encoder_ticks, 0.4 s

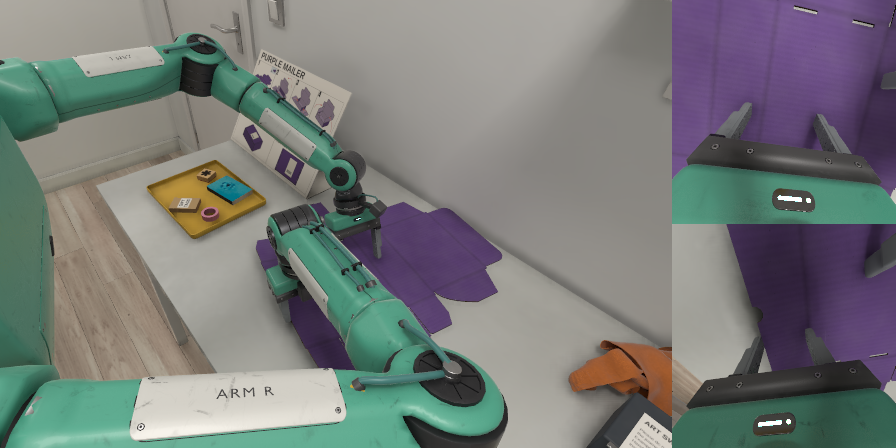R joints 78 21 -102 107 72 -78 -1, 477 -15 27, 4 0 -100, 100 0 4, 62. L joints 87 24 -114 80 106 -49 -43, 645 58 17, 0 -35 -94, -100 1 0, 92. Torso joints 641. Base. Camera 295 -460 660, 37 66 -65, 88 -47 2
2934,2286,889,3263,2868,1159,2039,62,3033,2323,753,2957,3260,1495,1560,92,641,0,0,2048

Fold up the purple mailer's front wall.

2975,2286,907,3244,2903,1149,2014,60,3023,2318,748,2949,3256,1498,1555,92,640,0,0,2048
